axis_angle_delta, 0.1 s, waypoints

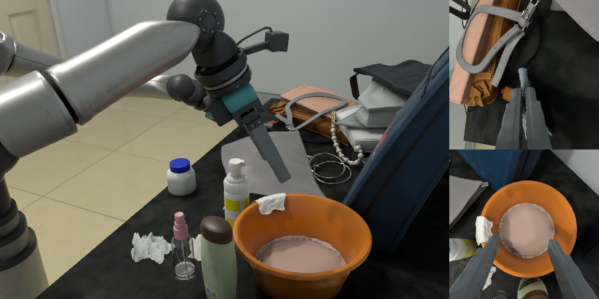R 490 -401 216, 43 -2 -90, -6 -100 0, 60. L 667 147 36, 84 -3 -54, -47 -53 -70, 4. Camera 262 -933 522, 25 86 -44, 95 -30 -4

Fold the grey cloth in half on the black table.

right position: 0.0 -0.1 0.0; rotation: -0.44 0.48 -0.76 0.5
left position: -1.2 -1.5 -0.5; rotation: -0.40 0.11 0.91 0.2; gripper: 0.5
